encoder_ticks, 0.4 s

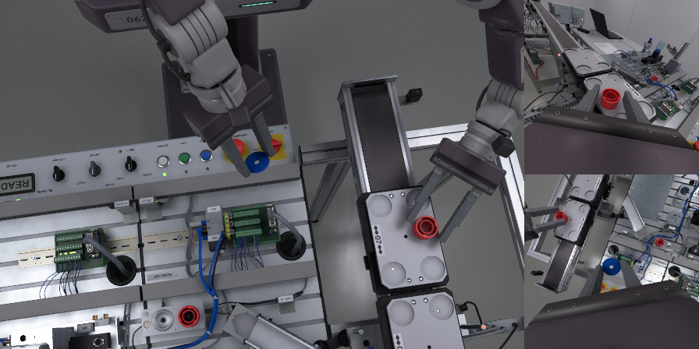R joints -32 19 113 0 23 -1, 436 49 325, 35 22 -91, 54 -84 1, 39. L joints 44 73 78 83 66 31, 556 334 188, 70 -59 -41, -65 -76 0, 52. Torso joints 771. Camera 680 29 1114, -26 3 -96, 14 99 0
1682,2264,3337,2048,2310,2039,39,2545,2877,2941,2992,2800,2404,52,771

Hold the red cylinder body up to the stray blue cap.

1682,2263,3337,2049,2310,2038,29,2575,3027,2813,3062,2957,2352,52,771
